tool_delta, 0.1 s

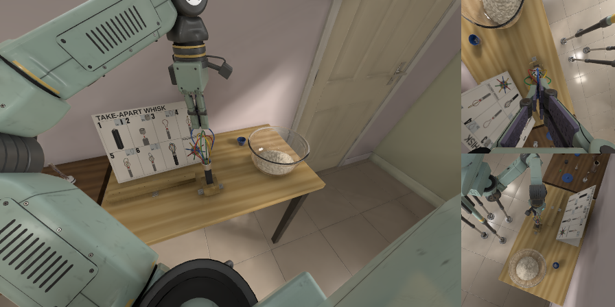R -81 222 359, 0 100 -2, -4 -2 -100, 2. Base. Camera 542, 0 69 73, 100 0 0

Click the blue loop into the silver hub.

R500500505500500500498 B500500500
